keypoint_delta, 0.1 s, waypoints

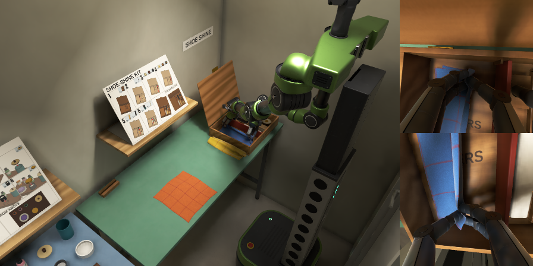R 331 1348 1519, -11 99 -13, 61 17 77, 0, tips 0 -14 142, 12 -4 144, -12 -1 142. L 175 1350 1636, -37 93 8, 61 17 78, 0, tips 0 8 146, 12 -4 148, -12 -3 147. Base. Camera 2240, 0 66 75, 100 0 0

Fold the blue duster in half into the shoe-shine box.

R499498501502500502502500502t500518492i500484491m500492496 L501498505t500473484i500524486m500522488 B500500500
